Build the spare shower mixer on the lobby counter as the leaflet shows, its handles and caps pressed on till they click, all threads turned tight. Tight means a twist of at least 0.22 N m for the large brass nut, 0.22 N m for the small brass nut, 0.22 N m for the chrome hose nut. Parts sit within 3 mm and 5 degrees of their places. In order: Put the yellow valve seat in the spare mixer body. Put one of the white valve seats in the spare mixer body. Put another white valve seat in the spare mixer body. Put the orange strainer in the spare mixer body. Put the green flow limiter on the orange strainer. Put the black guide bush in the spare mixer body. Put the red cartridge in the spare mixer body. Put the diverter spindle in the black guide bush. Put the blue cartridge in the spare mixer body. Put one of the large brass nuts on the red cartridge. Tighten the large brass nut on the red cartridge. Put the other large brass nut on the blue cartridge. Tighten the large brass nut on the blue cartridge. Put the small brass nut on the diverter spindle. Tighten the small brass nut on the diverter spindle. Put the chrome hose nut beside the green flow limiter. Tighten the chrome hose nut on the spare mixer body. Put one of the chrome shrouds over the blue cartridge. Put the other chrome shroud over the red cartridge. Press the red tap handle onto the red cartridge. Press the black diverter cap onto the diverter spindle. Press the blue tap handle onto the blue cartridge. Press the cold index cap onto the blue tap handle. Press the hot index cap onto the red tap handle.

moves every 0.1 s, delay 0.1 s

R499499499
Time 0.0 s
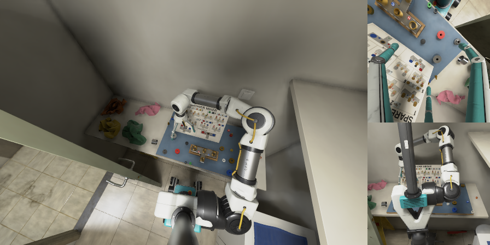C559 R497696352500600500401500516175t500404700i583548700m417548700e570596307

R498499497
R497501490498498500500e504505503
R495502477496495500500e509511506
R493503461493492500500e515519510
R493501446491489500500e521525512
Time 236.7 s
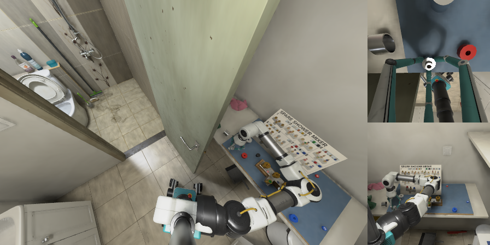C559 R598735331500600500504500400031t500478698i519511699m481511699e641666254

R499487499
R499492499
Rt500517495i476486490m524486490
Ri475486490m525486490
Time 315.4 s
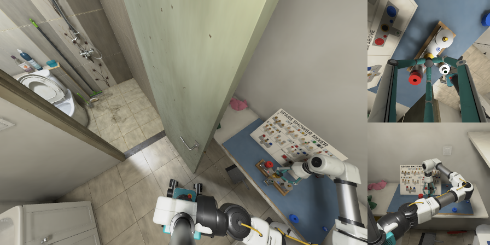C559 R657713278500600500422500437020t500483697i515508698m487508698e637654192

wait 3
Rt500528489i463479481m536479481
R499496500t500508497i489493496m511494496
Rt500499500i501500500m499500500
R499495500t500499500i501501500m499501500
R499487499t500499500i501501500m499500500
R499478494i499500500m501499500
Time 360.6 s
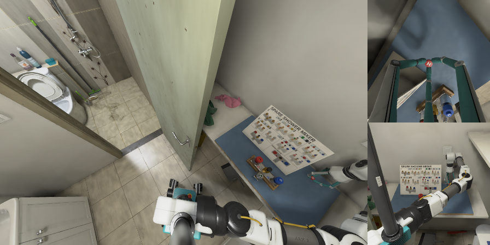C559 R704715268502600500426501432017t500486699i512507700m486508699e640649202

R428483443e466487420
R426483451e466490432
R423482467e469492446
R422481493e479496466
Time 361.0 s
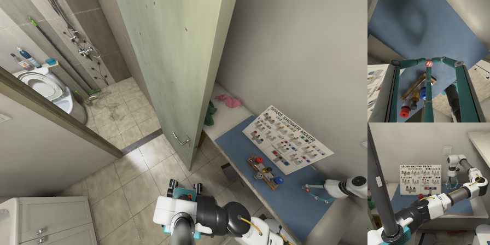C559 R681710253502600500426501432017t500486699i513507700m486508699e630644179

R428481523t500505499i490496496m509495497
R435482547
R442483563
R445485570e528506549
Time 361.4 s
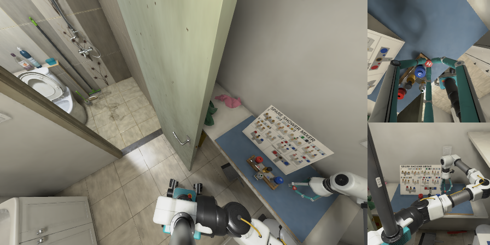C559 R661704263501600500426501432017t500485699i512507699m486508699e631643180

R446485572e530511559
R447485572t500504499i494497498m506498498e529514565
R447487572e527517573
R450494567
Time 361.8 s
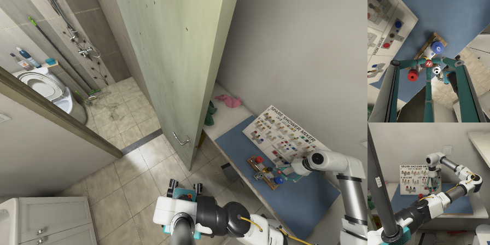C559 R642700288500600500426500432018t500485699i512508699m486509699e640647199

R457507557m507497498
R468518542
R480524524501500500500
R490521511
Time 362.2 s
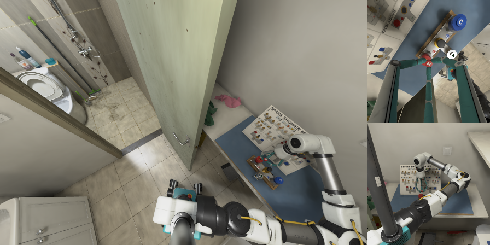C559 R633704301500600499426500432018t500485699i512508699m486508699e644651215

hold
hold
hold
hold
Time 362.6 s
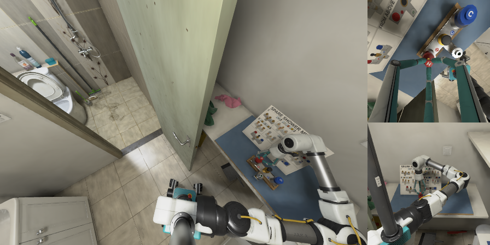C559 R633708302500600500426500432018t500485699i512508699m486509699e644651216

R498499499
hold
R499501499
R499505499
R500509499
R499511499
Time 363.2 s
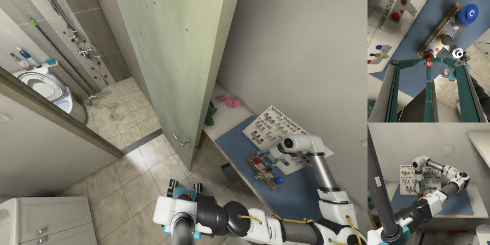C559 R633709302500600500426500432018t500485699i512508699m486509699e644651215

R499510499
hold
hold
hold
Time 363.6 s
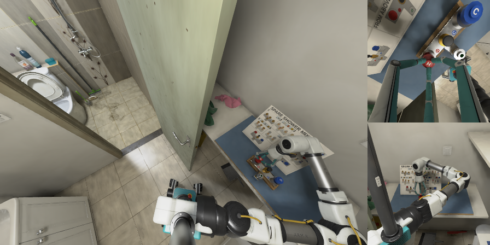C559 R633712302500600500426500432018t500485699i512507699m486508699e644651215

hold
R499499499500499500500t500502499i497498499m504498499
R499498499t500501500i499500500m501500500
R499495499t500499500i501501500m499501500
R498492499500501500500t500498500i501501500m498501500
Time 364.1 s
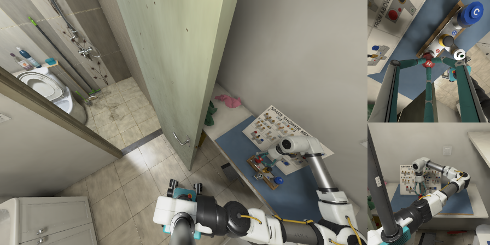C559 R633712302500600500427500432020t500484700i513508699m485509700e644651215

R498489500t500498500i502501500m498501500
R498488500t500503500i498498500m503498500
R498491500t500505500i496497500m504498500
Rt500505500m504498500
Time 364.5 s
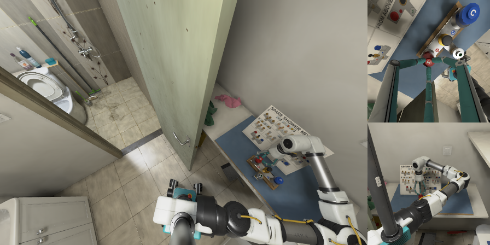C559 R633709302500600500426500433016t500486700i512507699m486508699e644651215

Rt500505500i496498500m504498500
Rt500505500i496498500m504497500
R498501499t500505500i496498500m504497500
R498504499t500505500i496498500m504498500
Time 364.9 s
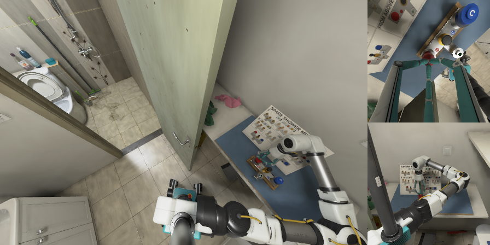C559 R633709302500600500426500433004t500493700i507504699m491505699e644651215

R499508499t500505500i496498500m504498500
R499510499i496497500m504498500
R499512499m505497500
R499516499t500506497i493495497m507496497
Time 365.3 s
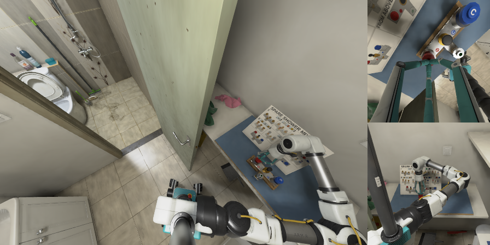C559 R633710303500600501426501433000t500495700i506504700m494504700e645651216

R499517500t500514494i484490492m516491492
R500515500t500517493i480488490m520489490
R499509500t500509496i488493494m512493494
R499502499t500495500i502501499m498501499
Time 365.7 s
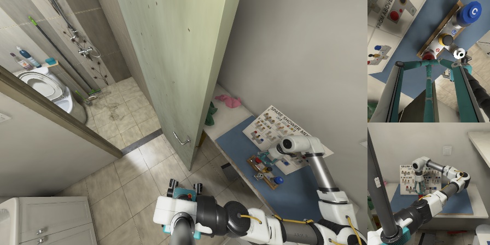C559 R634710303501600501426501433000t500496698i504503698m496503698e645651216

R499494499t500485501i512506501m488506501
R499485499t500484502i513507502m488507502
R499479499t500484503i511506503m489506503
R498477499t500496501i504502501m496502501
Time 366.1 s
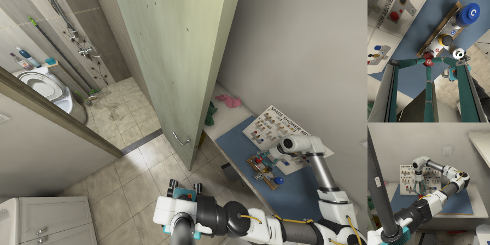C559 R633707302500600500426500433029t500478700i517510700m483510700e644651215

R498483499t500501500
hold
hold
hold
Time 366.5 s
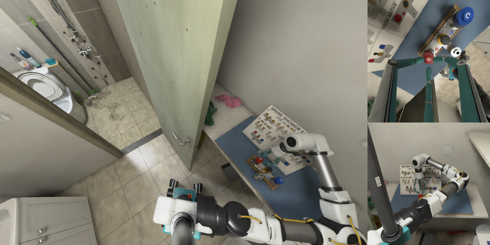C559 R633704302500600500426500433028t500480700i518510700m482510700e644651216

R498498499
hold
R498497499
R498488498
R496476495t500497500i502501500m498501500
R489460481t500492500i507504500m493504500
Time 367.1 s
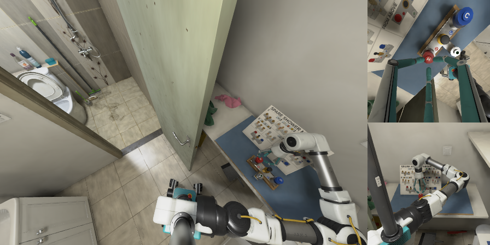C559 R632703302500600500426500433028t500480700i518510700m482510700e644651217

R481451466t500487500i511507500m489507500
R475451452t500485500i514508500m486508500
R473459447t500484500i515509500m485508500e493494467
R476471454499500500500t500484500i515509500m485508500
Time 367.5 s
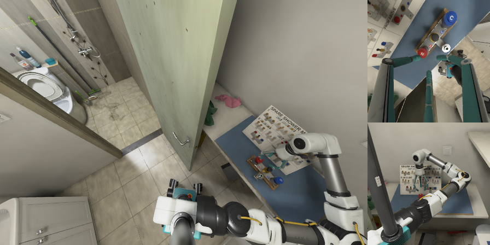C559 R627689292500600501426501433061t500463700i532518700m468518700e643649210

R482480465t500489500m490506500
R488489479
Ri502501500
hold
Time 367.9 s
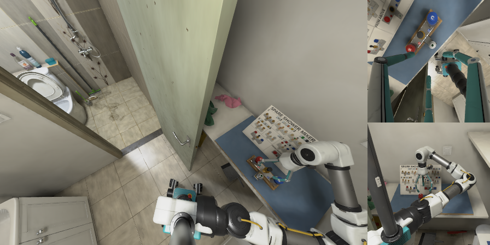C559 R622683282500600500426501433088t500449700i544526700m456525700e642649205

hold
hold
hold
hold
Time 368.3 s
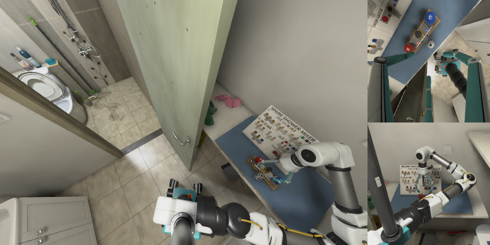C559 R622682281500600500426500433089t500449700i544526700m456525700e642649205

hold
hold
hold
hold
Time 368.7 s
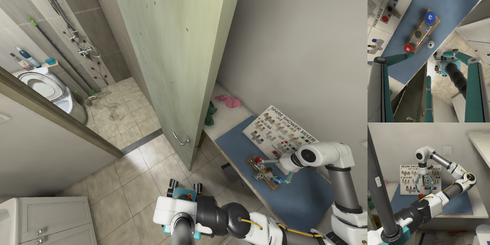C559 R622682281500600500426500433089t500449700i544526700m456525700e642649205

done
